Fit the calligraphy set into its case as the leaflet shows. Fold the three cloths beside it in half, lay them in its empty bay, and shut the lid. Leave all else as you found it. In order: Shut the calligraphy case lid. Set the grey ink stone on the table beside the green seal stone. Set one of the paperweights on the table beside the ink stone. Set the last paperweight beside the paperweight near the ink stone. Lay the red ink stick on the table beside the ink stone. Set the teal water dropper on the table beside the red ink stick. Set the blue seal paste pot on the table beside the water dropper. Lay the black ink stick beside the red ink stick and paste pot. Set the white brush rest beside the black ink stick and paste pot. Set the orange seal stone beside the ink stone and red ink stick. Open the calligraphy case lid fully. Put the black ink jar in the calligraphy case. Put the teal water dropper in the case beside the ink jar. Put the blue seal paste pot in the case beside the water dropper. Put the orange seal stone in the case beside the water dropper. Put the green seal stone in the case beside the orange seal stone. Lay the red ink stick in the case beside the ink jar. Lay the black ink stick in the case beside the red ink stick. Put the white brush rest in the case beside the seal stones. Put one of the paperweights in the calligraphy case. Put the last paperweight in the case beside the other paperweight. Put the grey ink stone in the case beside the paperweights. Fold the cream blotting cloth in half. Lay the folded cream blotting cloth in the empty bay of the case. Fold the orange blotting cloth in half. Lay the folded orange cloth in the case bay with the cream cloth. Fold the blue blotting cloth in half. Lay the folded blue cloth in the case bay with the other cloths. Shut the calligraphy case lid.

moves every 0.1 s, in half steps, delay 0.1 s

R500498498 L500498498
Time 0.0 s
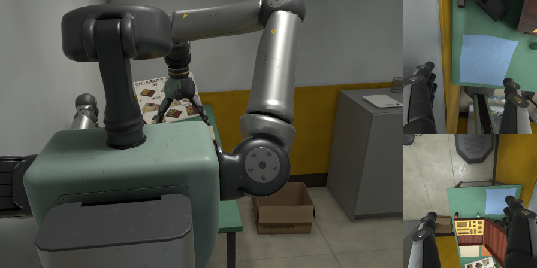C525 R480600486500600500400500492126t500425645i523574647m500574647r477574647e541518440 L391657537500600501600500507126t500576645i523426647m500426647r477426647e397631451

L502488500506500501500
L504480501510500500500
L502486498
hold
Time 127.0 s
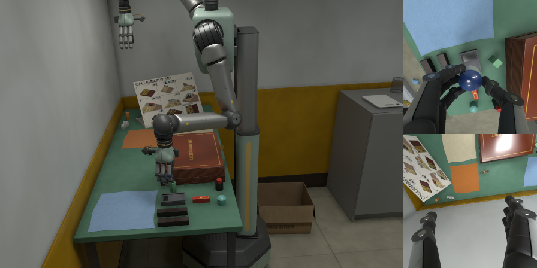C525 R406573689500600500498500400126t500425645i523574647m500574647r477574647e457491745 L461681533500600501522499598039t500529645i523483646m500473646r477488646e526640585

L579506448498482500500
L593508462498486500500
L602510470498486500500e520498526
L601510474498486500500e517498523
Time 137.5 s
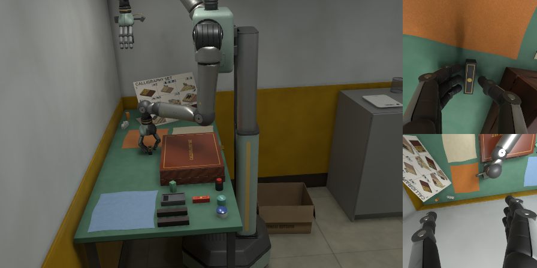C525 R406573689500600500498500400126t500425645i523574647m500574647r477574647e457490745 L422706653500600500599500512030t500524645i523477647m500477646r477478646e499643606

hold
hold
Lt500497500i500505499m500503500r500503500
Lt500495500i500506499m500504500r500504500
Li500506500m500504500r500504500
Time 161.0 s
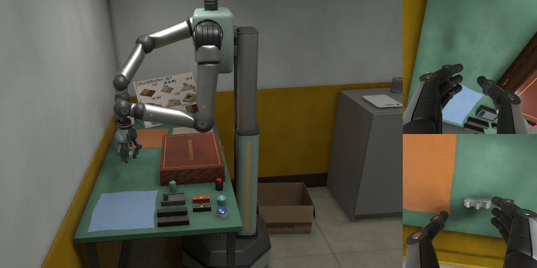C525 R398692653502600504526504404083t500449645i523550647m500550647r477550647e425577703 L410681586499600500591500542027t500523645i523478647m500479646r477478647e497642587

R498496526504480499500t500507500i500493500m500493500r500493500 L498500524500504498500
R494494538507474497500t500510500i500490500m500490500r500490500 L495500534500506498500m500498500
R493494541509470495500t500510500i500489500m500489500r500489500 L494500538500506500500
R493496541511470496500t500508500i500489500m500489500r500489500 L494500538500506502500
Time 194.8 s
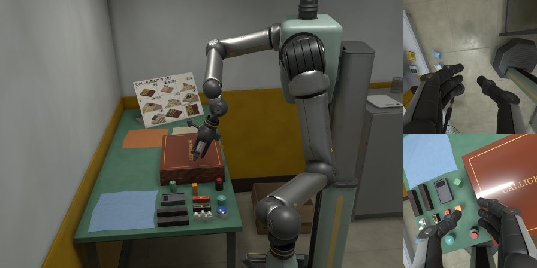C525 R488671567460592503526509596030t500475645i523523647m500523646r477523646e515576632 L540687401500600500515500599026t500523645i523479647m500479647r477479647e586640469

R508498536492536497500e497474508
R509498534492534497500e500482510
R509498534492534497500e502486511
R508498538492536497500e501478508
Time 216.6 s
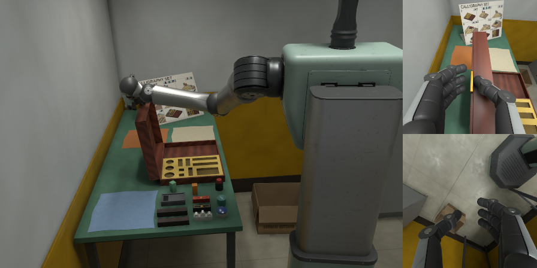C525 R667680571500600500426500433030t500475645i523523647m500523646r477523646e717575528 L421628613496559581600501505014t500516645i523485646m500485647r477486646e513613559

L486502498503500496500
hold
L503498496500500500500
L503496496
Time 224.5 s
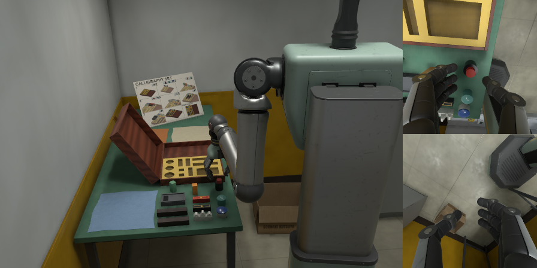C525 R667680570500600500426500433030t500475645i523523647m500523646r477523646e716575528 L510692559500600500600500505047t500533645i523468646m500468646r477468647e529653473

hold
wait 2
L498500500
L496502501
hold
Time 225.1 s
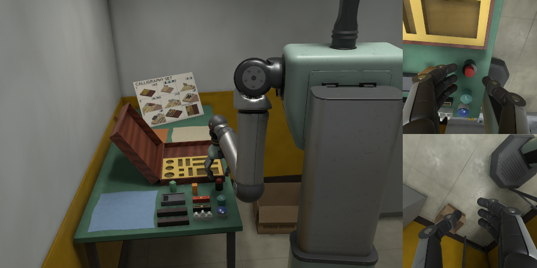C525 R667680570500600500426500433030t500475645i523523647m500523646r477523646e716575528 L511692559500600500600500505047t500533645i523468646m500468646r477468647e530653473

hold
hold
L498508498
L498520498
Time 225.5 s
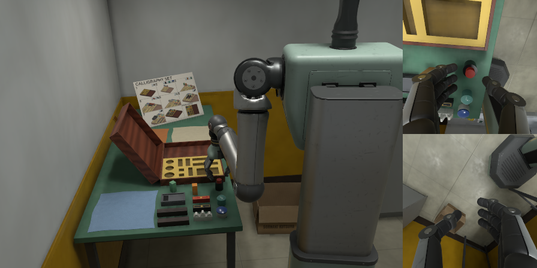C525 R667680570500600500426500433030t500475645i523523647m500523646r477523646e716575528 L510693560500600500600500505047t500533645i523468646m500468646r477468647e530653473

L498532498
L500536500
L500532498
L500522498
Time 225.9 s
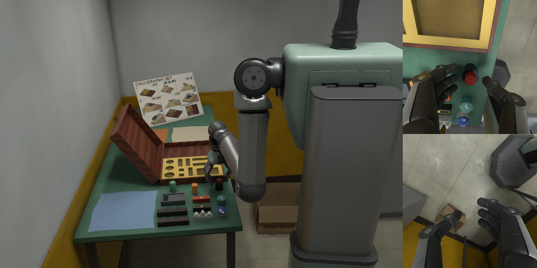C525 R667680570500600500426500433030t500475645i523523647m500523646r477523646e716575528 L510700560500600500600500505047t500533645i523468646m500468646r477468647e532653473

L498514498
L498510500
hold
hold
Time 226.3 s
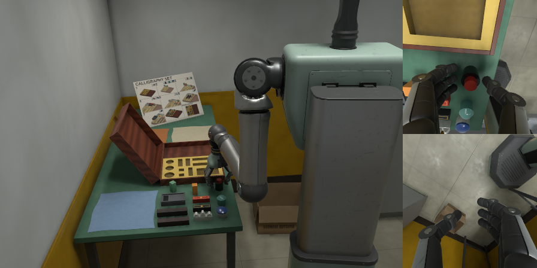C525 R667680570500600500426500433030t500475645i523523647m500523646r477523646e716575528 L510703560500600500600500505047t500533645i523468646m500468646r477468647e533653473

hold
Lt500496500i500503500m500503500r500503500
Lt500495500i500505500m500505500r500505500
Lt500495500r500505500
Lt500494500i500505500m500505500r500505500
Lt500494500i500505500m500505500r500505500
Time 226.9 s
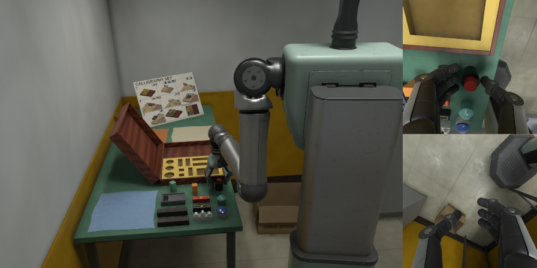C525 R667680570500600500426500433030t500475645i523523647m500523646r477523646e716575528 L510703560500600500600500505038t500528645i523473646m500473646r477473647e533653473

Lt500494500i500505500m500505500r500505500
Lt500499500i500505500m500501500r500505500
Li500505500m500499500r500505500
Li500505500r500505500
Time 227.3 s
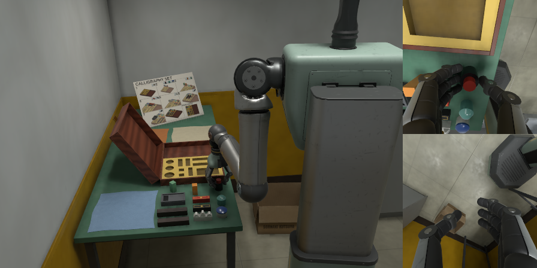C525 R667680570500600500426500433030t500475645i523523647m500523646r477523646e716575528 L510703560500600500600500505034t500526646i523478646m500474647r477478647e533653473

Li500505500r500505500
Li500505500m500501500r500505500
Li500505500r500505500
Li500505500r500505500
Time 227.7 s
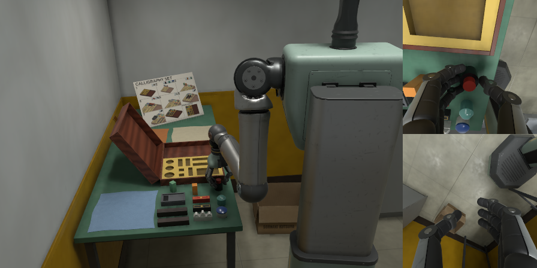C525 R667680570500600500426500433030t500475645i523523647m500523646r477523646e716575528 L510703560500600500600500505035t500526645i523484647m500474647r477484647e533653473

Li500505500r500505500
Li500505500r500505500
Li500505500r500505500
Li500505500r500506500
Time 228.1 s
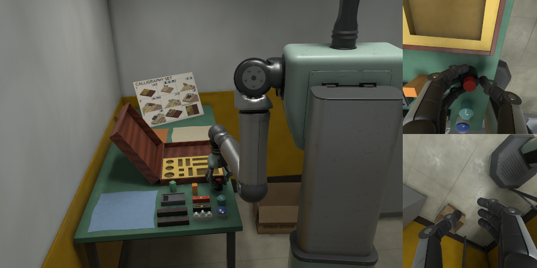C525 R667680570500600500426500433030t500475645i523523647m500523646r477523646e716575528 L510703560500600500600500505035t500527645i523490647m500474647r477490647e533653473

Li500505500r500506500
Lt500496499i500501500m500502500r500502499
Lt500491497i500503498m500504499r500503497
Lt500486496i500505497m500506499r500506497
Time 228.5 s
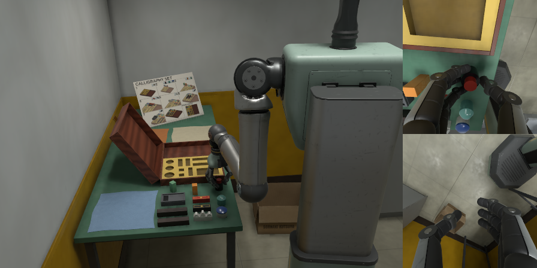C525 R667680570500600500426500433030t500475645i523523647m500523646r477523646e716575528 L510703560500600500600500505034t500527645i523492647m500475647r477492647e533653473

Lt500485495i500506497m500507498r500507497
hold
Lt500491497i500504498m500506498r500504498
Lt500492498
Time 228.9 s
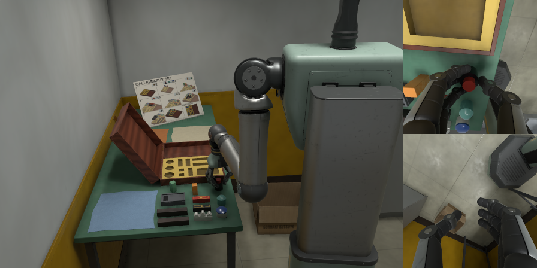C525 R667680570500600500426500433030t500475645i523523647m500523646r477523646e716575528 L510703560500600500600500505031t500524644i523493646m500475647r477493646e533653473

hold
hold
L498490498
L498478498
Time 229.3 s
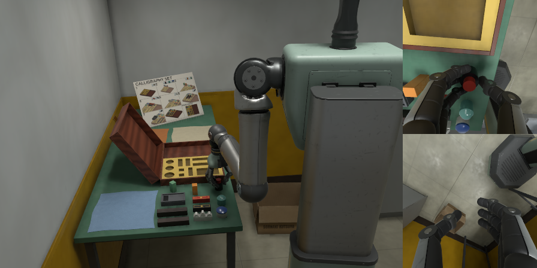C525 R667680570500600500426500433030t500475645i523523647m500523646r477523646e716575528 L510702560500600500600500505032t500524645i523493646m500475646r477493646e533653473

L500466498
L500458500
L493450505500500502500
L482446513
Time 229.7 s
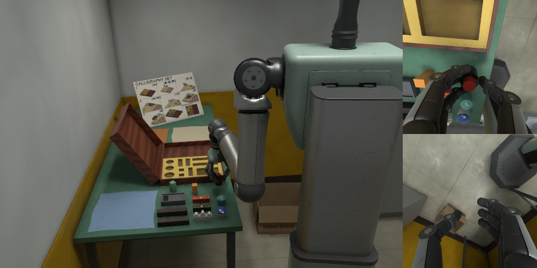C525 R667680570500600500426500433030t500475645i523523647m500523646r477523646e716575528 L510695560500600500600500505032t500525645i523493646m500475646r477493646e531653473

L458462536
L434484554t500490497
L424494567t500488496m500507498r500505498
L422498568t500490497r500504499
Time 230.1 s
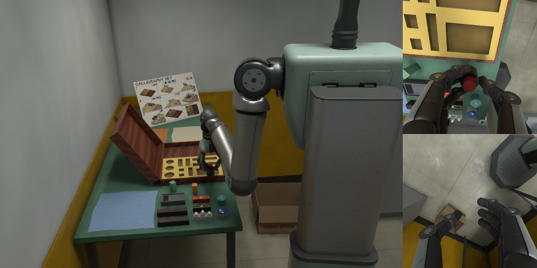C525 R667680570500600500426500433030t500475645i523523647m500523646r477523646e716575528 L499688569500600500600500505032t500524645i523493646m500475646r477493646e526654484

L422498566t500489496r500505498
L420496568t500488496i500505498m500508498r500506498
L422496566
L420496568
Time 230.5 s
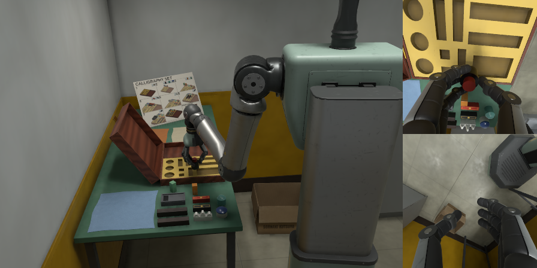C525 R667680570500600500426500433030t500475645i523523647m500523646r477523646e717575528 L482688584500600499600500505031t500524644i523493646m500475646r477493646e520652502

L422496568m500509498
L422496568
L422498566
L425498565
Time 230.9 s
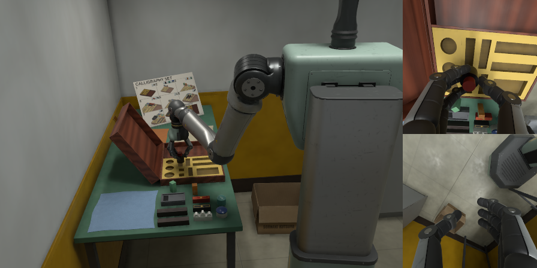C525 R667680571500600500426500433030t500475645i523523647m500523646r477523646e717575528 L463688602500600499600500505031t500524644i523493646m500475646r477493646e509642525

L443502550
L463508530
L482514513
L493514503
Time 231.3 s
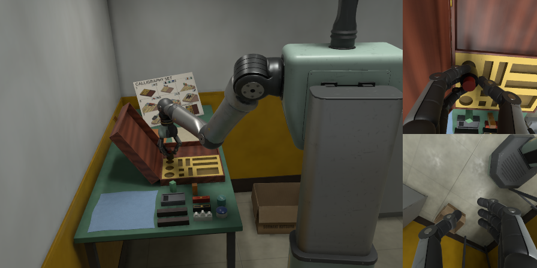C525 R667680571500600500426500433030t500475645i523523647m500523646r477523646e717575528 L453690610500600500600500505031t500524644i523493646m500475646r477493646e504635534

L500512500t500490497i500504499m500508498r500504498
L500508498t500492498i500503499m500507498r500503499
hold
hold
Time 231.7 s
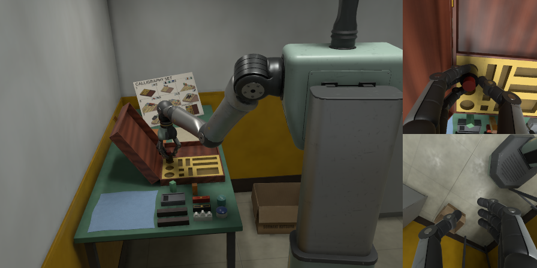C525 R667680570500600500426500433030t500475645i523523647m500523646r477523646e717575528 L453692610500600500600500505031t500524645i523493646m500475646r477493647e503635535

L502498498
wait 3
L503496496
hold
hold
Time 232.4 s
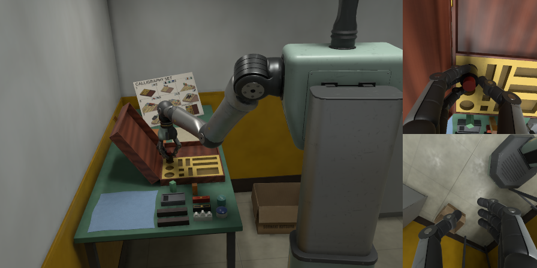C525 R667680571500600500426500433030t500475645i523523647m500523646r477523646e717575528 L453692610500600500600500505032t500524645i523493646m500475646r477493647e503635534

hold
L502500498
L500504498
L500506498
L500508498
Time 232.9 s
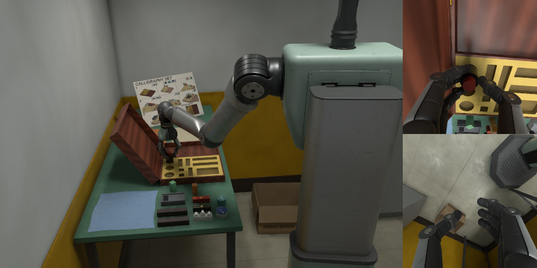C525 R667680571500600500426500433030t500475645i523523647m500523646r477523646e717575528 L453693610500600500600500505032t500524645i523493646m500475646r477493647e504635534

L503506496
L503504496
hold
L500498498
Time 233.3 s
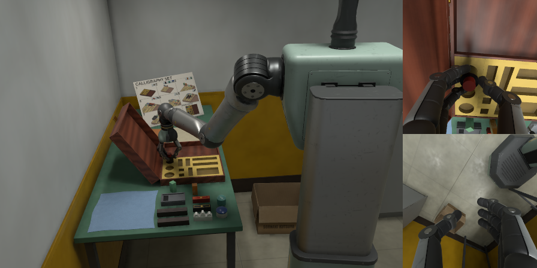C525 R667680571500600500426500433030t500475645i523523647m500523646r477523646e717575528 L453695610500600500600500505032t500524645i523493646m500475646r477493647e504635534

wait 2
L500498498
hold
L500500498
L500504498
L500504498
L500502498
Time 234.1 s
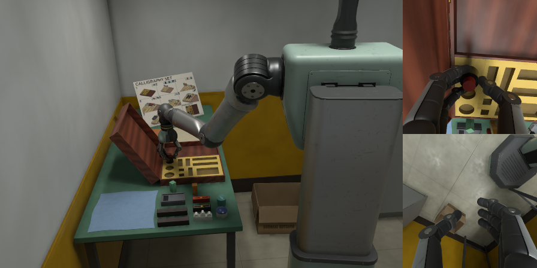C525 R667680571500600500426500433030t500475645i523523647m500523646r477523646e717575528 L453696610500600500600500505032t500524645i523493646m500475646r477493647e504635535

L500500498
L500500498
hold
hold
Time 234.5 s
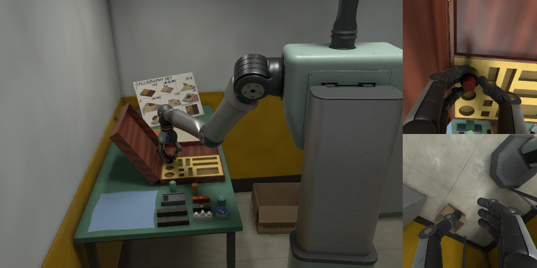C525 R667680571500600500426500433030t500475645i523523647m500523646r477523646e717575528 L453697610500600500600500505032t500524645i523493646m500475646r477493647e504635535

hold
L503498496t500496499i500501500m500504499r500502499
Lt500501500i500501500m500501500r500501500
Li500499500m500499500r500499500
hold
